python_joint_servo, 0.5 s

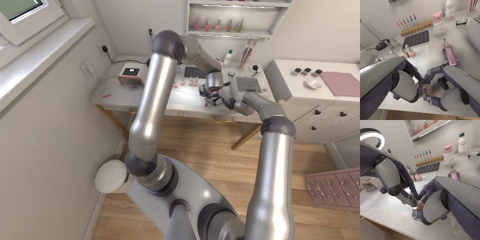R joints -19 79 51 62 45 -41, 561 215 32, -48 69 -54, 82 57 0, 27, tips 17 30 137, 24 74 138, 6 72 137, -11 28 71. L joints -3 40 95 112 -43 -70, 558 223 64, 5 -20 -98, -56 -82 14, 0, tips 18 -36 137, 23 -61 138, 6 -32 79, -11 -28 70. Camera 24 41 678, 41 31 -86, 61 -79 0
right.servo_j([-0.328, 1.374, 0.894, 1.074, 0.783, -0.715])
right.gripper.move(0.027)
right.move_thumb(0.017, 0.030, 0.137)
right.move_index(0.024, 0.074, 0.138)
right.move_middle(0.006, 0.072, 0.137)
right.move_ring(-0.011, 0.028, 0.071)
left.servo_j([-0.061, 0.701, 1.658, 1.956, -0.745, -1.218])
left.gripper.move(0.000)
left.move_thumb(0.018, -0.036, 0.137)
left.move_index(0.023, -0.061, 0.138)
left.move_middle(0.006, -0.032, 0.079)
left.move_ring(-0.011, -0.028, 0.070)

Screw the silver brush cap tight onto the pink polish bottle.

right.servo_j([-0.327, 1.376, 0.889, 1.070, 0.786, -0.712])
right.gripper.move(0.013)
right.move_thumb(0.015, 0.034, 0.136)
right.move_index(0.024, 0.072, 0.138)
right.move_middle(0.005, 0.071, 0.137)
right.move_ring(-0.011, 0.029, 0.073)
left.servo_j([0.004, 0.663, 1.699, 1.955, -0.547, -1.538])
left.move_thumb(0.017, -0.060, 0.128)
left.move_index(0.021, -0.039, 0.128)
left.move_middle(0.005, -0.032, 0.079)
